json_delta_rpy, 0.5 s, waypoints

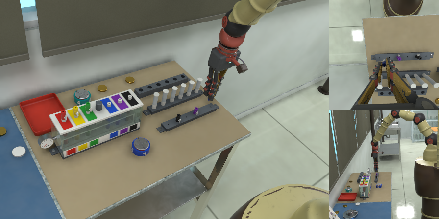R 627 -173 91, 0 -1 -100, -17 99 -1, 11. Camera 0 447 782, 59 -41 -69, -43 -89 16

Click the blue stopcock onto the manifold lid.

{"arm": {"position": {"x": 5.2, "y": 176.8, "z": 59.3}, "rotation": {"roll": 0.2, "pitch": 0.2, "yaw": -0.5}, "grip": 0.05}}
